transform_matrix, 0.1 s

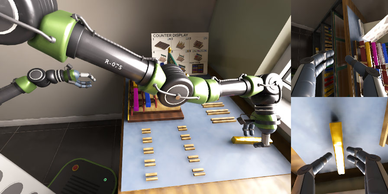R 332 -858 41, 5 -16 -99, 96 26 0, 36, tips 0 -27 146, 12 26 147, -12 26 146. L 416 -24 95, 68 -39 -62, 17 -74 65, 28, tips 0 23 146, 12 -22 147, -12 -22 146. Base. Camera -108 -528 523, 73 24 -64, 31 -95 1
right matrix: -0.260 0.964 0.047 0.332 0.950 0.265 -0.165 -0.858 -0.171 0.002 -0.985 0.041; gripper: 0.036; thumb: 0.000 -0.027 0.146; index: 0.012 0.026 0.147; middle: -0.012 0.026 0.146
left matrix: 0.717 0.167 0.677 0.416 0.544 -0.741 -0.394 -0.024 0.436 0.651 -0.622 0.095; gripper: 0.028; thumb: 0.000 0.023 0.146; index: 0.012 -0.022 0.147; middle: -0.012 -0.022 0.146
base: 0.000 0.000 0.000

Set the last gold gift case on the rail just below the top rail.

right matrix: -0.260 0.964 0.048 0.333 0.950 0.264 -0.166 -0.858 -0.173 0.002 -0.985 0.038; middle: -0.012 0.026 0.147
left matrix: 0.717 0.167 0.677 0.417 0.544 -0.740 -0.394 -0.024 0.435 0.651 -0.622 0.095
